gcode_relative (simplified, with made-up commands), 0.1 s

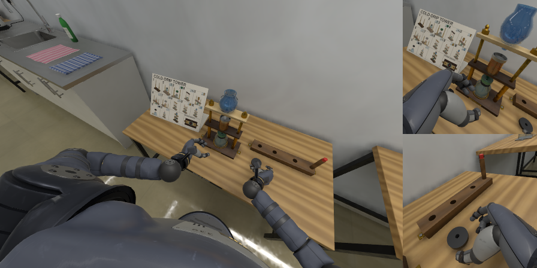R 514 -170 746, 72 23 -65, 30 -95 0, 48, tips 15 3 125, 15 90 125, 6 43 74, -10 40 66, -22 39 60. L 420 121 911, 47 -61 -64, -79 -62 0, 37, tips 15 -21 124, 24 -73 126, 6 -73 125, -10 -40 66, -22 -39 59. Base. Camera 119 26 1453, 56 21 -80, 35 -94 0

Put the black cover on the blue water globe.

T1 G91 G1 X6.0 Y1.5 Z-5.1 A0.0 B0.0 C0.0 S48.3
T2 G91 G1 X0.0 Y0.0 Z0.0 A0.0 B0.0 C0.0 S37.6
